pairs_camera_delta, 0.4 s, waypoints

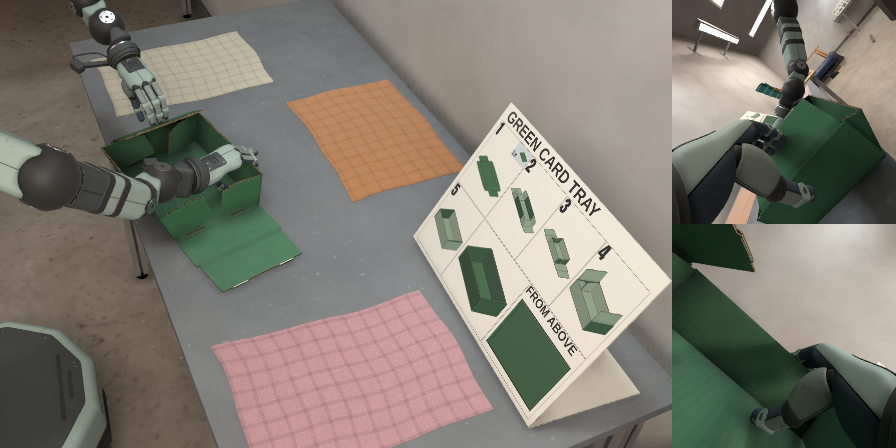R -187 -99 1493, 32 28 91, 68 -73 -1, 58, tips 15 0 104, 18 88 105, 4 53 101, -11 60 101. L -366 -206 1513, 24 90 37, -54 -19 82, 65, tips 13 -1 104, 18 -80 105, 4 -78 105, -10 -78 102. Base. Camera 982, 2 -73 -68

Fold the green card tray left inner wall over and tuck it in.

R: position x=+0 y=+8 z=+8 rotation rx=+0.2 ry=+0.3 rz=-0.3 grip=+4 thumb thumb_x=+0 thumb_y=-4 thumb_z=+0 index index_x=+0 index_y=+0 index_z=+0 middle middle_x=+0 middle_y=-1 middle_z=+0 ring ring_x=+0 ring_y=-1 ring_z=+0 | L: position x=+6 y=+13 z=+3 rotation rx=+0.0 ry=-0.4 rz=+0.4 grip=-15 thumb thumb_x=+0 thumb_y=-9 thumb_z=+0 index index_x=+0 index_y=+8 index_z=+0 middle middle_x=+0 middle_y=+5 middle_z=+0 ring ring_x=+0 ring_y=+6 ring_z=+0 | base forward=+0 left=+0 turn_left=+0.0
